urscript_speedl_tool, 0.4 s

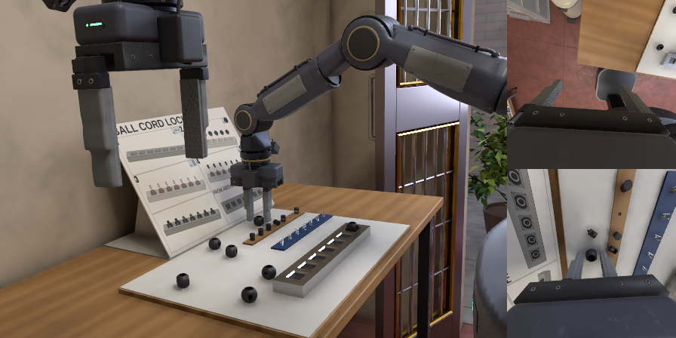R -5 334 1086, 0 100 0, 91 0 -41, 31. L -86 72 418, 0 100 0, 45 0 89, 110. Camera 369, -1 20 98, 100 5 0

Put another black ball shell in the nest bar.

speedl(in_tool([0.001, -0.001, 0.000, 0.00, 0.00, 0.00]), a=5) # right
rq_move(221) # right
speedl(in_tool([0.000, 0.000, 0.000, 0.00, 0.00, 0.00]), a=5) # left
rq_move(0) # left
